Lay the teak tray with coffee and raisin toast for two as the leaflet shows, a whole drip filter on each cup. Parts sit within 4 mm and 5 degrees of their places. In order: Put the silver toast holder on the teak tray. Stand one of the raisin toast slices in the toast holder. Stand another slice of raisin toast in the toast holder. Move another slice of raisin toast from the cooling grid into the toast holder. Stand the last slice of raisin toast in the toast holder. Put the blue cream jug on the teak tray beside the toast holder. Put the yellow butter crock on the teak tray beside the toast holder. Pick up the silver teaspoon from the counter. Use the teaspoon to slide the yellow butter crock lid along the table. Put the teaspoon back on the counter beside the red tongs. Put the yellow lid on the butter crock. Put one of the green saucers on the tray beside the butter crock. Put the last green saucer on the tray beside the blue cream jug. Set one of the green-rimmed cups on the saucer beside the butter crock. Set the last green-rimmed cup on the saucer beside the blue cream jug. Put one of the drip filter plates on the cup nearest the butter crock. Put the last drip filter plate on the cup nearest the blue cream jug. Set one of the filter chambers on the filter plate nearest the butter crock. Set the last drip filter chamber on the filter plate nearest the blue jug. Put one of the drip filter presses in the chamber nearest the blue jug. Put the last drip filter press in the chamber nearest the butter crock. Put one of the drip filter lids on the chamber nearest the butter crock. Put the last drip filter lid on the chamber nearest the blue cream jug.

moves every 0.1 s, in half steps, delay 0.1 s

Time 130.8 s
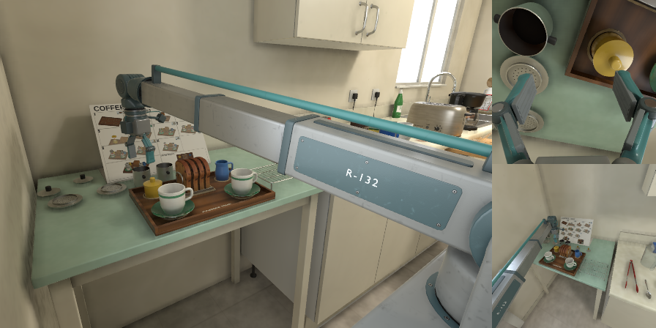C519 R411572462501600500585499447082e432517446

R365562507500444500500
R394558505500458500500
R425546505501472502500
R461528503501486502500
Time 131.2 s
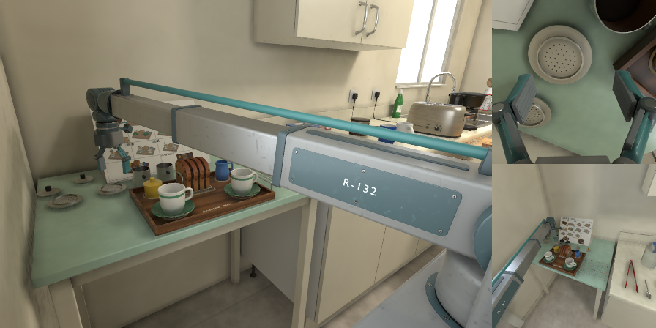C519 R389582464501600500597499477082e410526448

R483514500501494502500
R496504499
hold
hold
hold
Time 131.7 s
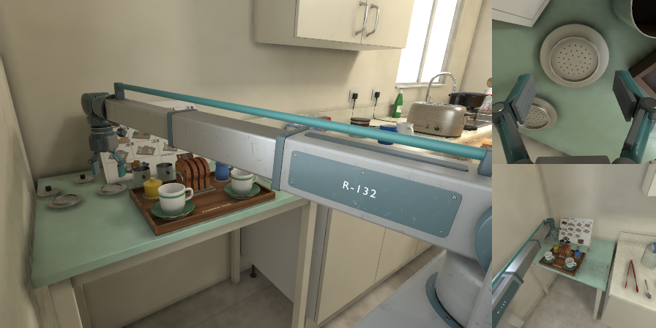C519 R386585464500600500598500481082e405529449

R500516500
R500534500
R500550500
R500552500
R500542500
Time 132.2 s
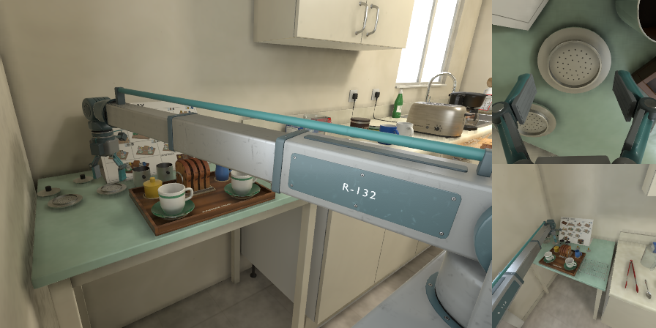C519 R386589464500600500598500481082e405533449

R502532499
R500518500
hold
hold
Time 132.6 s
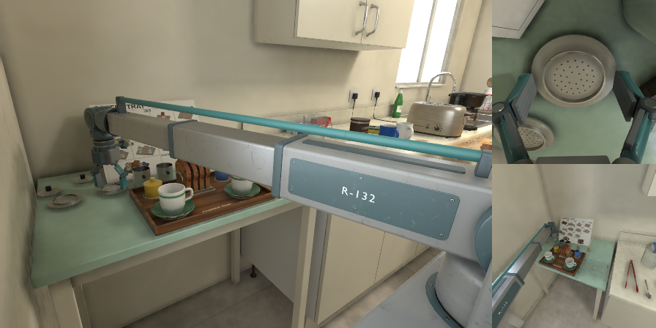C519 R386595464500600500598500481082e406539449

R500500500500500500473
hold
hold
hold
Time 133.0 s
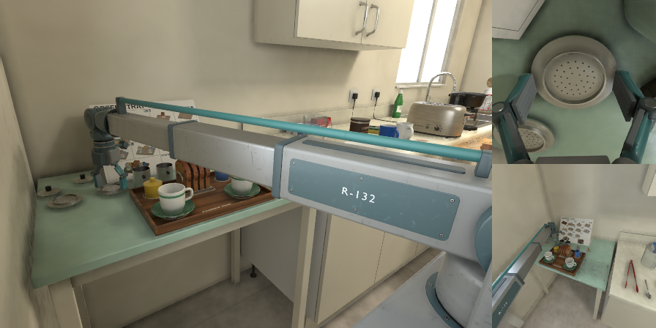C519 R386596464500600500598500481079e405539449

hold
hold
hold
hold
R501478497
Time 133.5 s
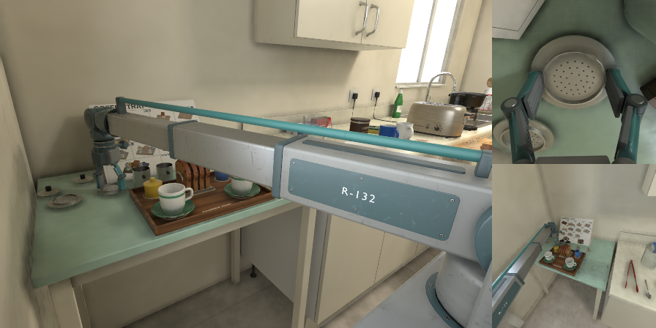C519 R386596464500600500598500481066e405539449

R505454496
R515416488
R529388481500498500500
R550374468
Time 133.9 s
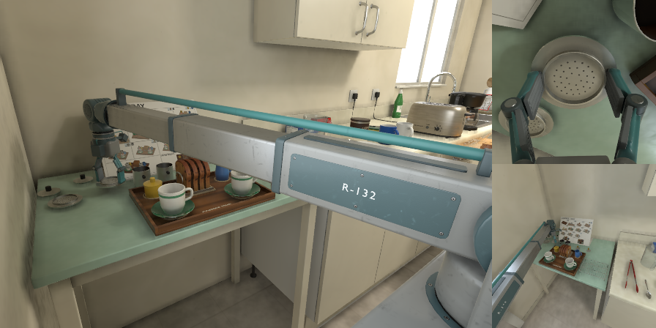C519 R387587463500600500598500481066e406533448

R573374453500496500500
R597396438500492500500
R614422426499486498500
R628456417499482498500
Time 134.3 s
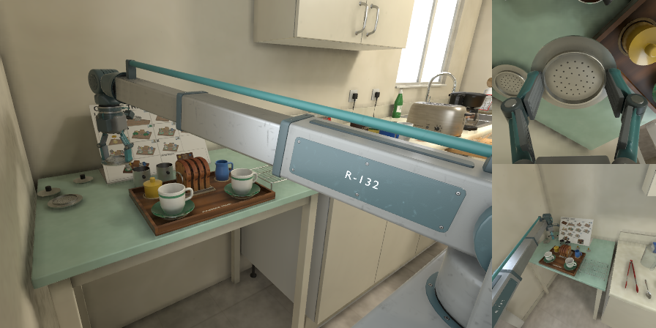C519 R400566454500600501599500484066e418514441

R633482413499480498500
R637506412500480500500
R635518415498480501500
R633530415497480499500
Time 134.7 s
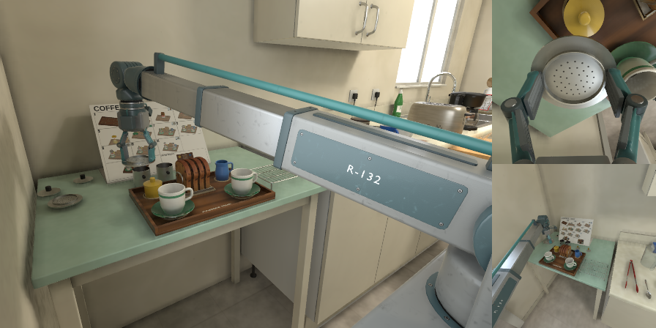C519 R423563439500600501600500496066e440510426

R625534420499482498500
R602530435499488498500
R575522453500492500500
R542512475
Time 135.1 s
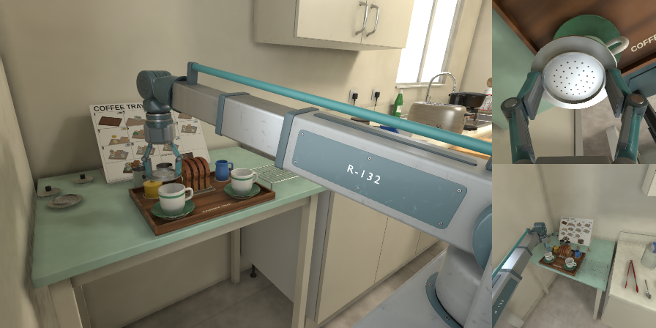C519 R444568426500600500600500506066e461515412

hold
hold
hold
R500518500
R502534499
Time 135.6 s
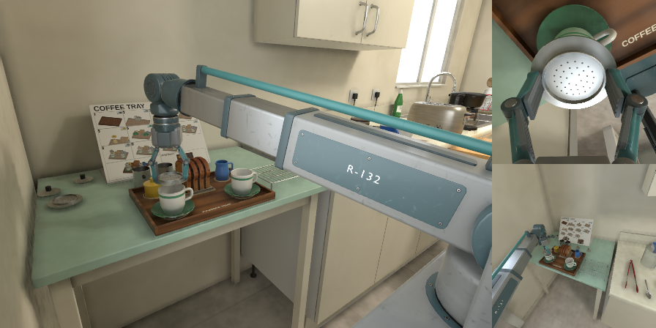C519 R447570424500600500600500507066e467517408

R502540499
R500534500
R500520500
hold
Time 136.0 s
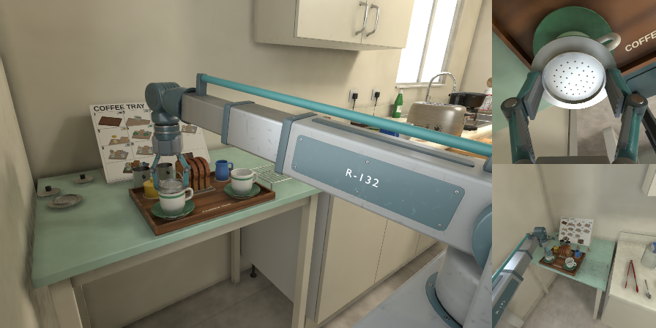C519 R448575424500600500600500507066e467522408

hold
hold
R500500500499500498512
hold
hold
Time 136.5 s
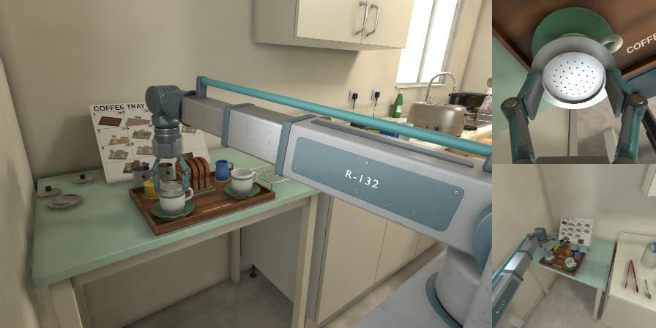C519 R448576424500600500600500507066e467523408

hold
hold
hold
R500498500
R496490499
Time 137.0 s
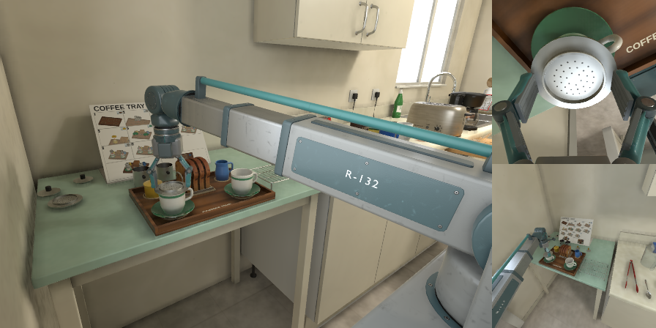C519 R448576424501600500600499507078e466523408

R488480502500496500500
R460474508500488500500
R429472514500478500500
R393476521500464500500
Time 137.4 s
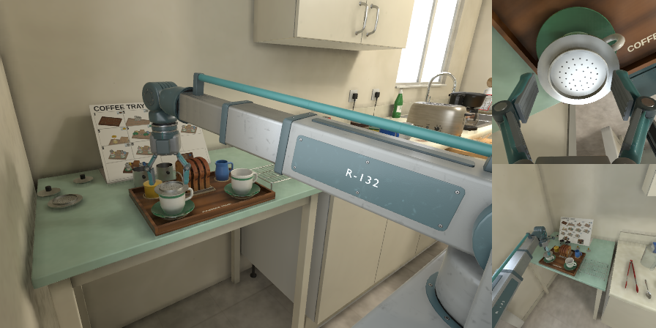C519 R445574424501600500600499510078e464520409

R369482525500452500500
R355490527500440500500
R351496529499434503500
R351502529499430503500
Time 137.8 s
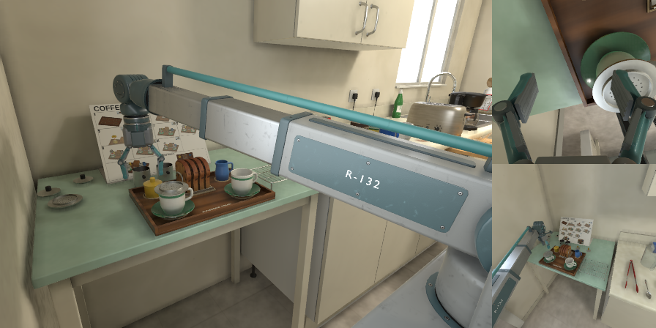C519 R425570428501600500594499535078e444517414

R353506528501428502500
R355512527500426500500
R355518527500426500504
R356526529500430500500
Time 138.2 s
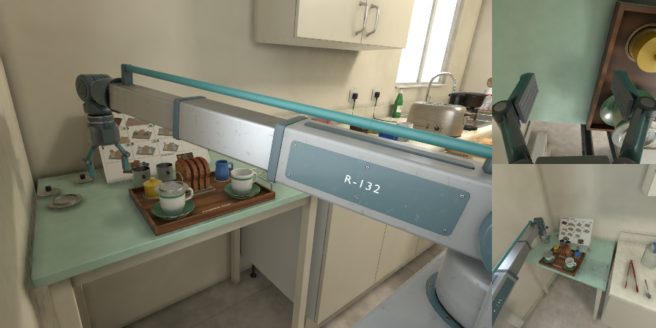C519 R399571433501600500570500571078e419517420

R357534527501434502500
R365544526501442502500
R379552523501450502500
R407552518500464500500
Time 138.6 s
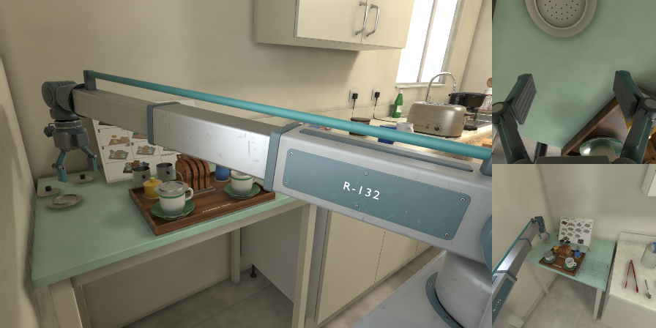C519 R374576438501600500536500593082e395522426

R436542512500476500500
R466526506
R486512503
hold
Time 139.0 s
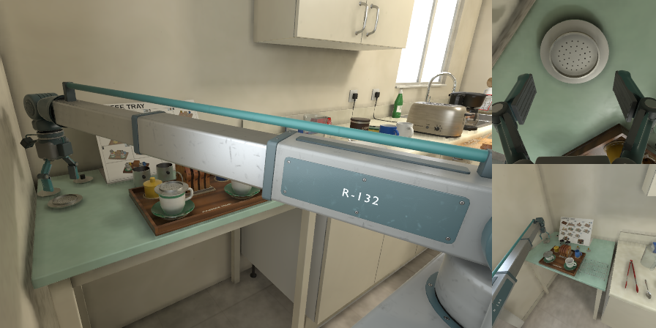C519 R361584441501600500519500598082e382529429

hold
R501516502
R503534501
R503548501
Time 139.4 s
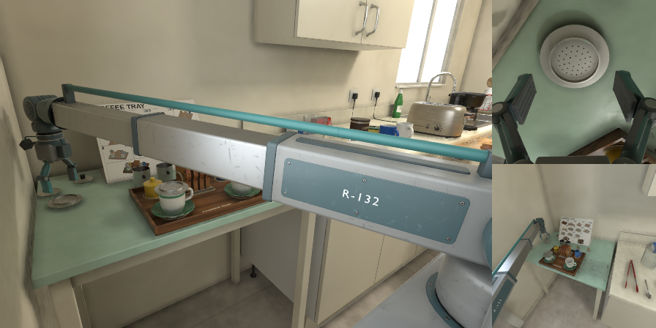C519 R360586441501600500519500598082e382530429

R502550499
R500542500
R500532500
R500518500
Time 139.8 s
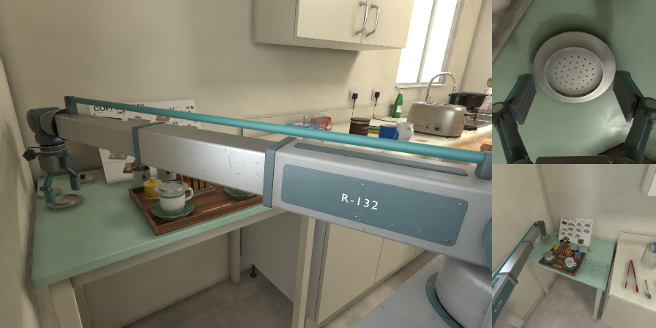C519 R361594441501600500519500598082e382537429

R500508500
hold
R500500500500498500473
hold
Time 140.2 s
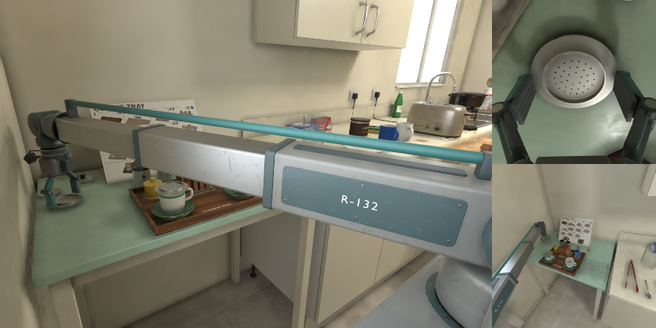C519 R361596441501600500519500598082e382539429

hold
hold
hold
hold
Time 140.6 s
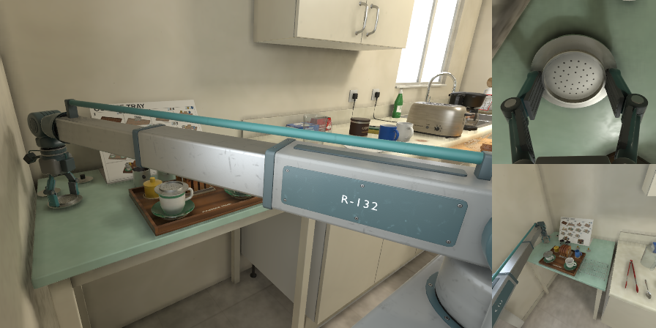C519 R361596441501600500518500598066e382539429

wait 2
R501484502
R505466502498502501500
R522442503
R546426505500504500500
R575414508501504502500
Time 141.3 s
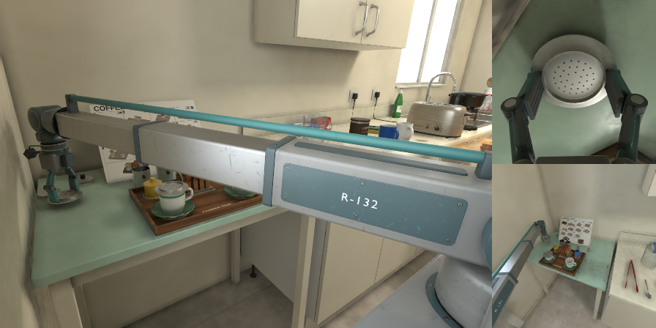C519 R362591441500600500519500598066e383535429

R597408511500506500500
R617412514500506500500
R631424516500506500500
R639438517500508500500
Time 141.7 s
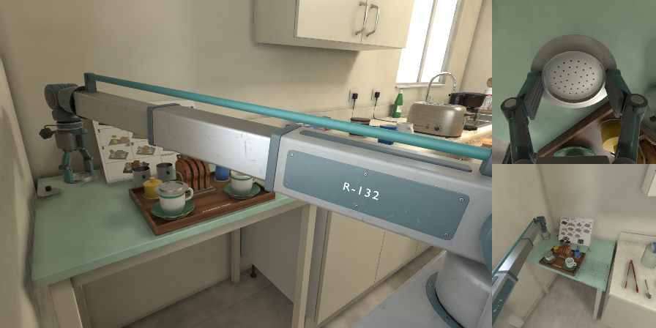C519 R377575443500600500522500598066e398521430

R643448516500508500500
R646456517499510498500
R648464518499510498500
R650470517499510498500
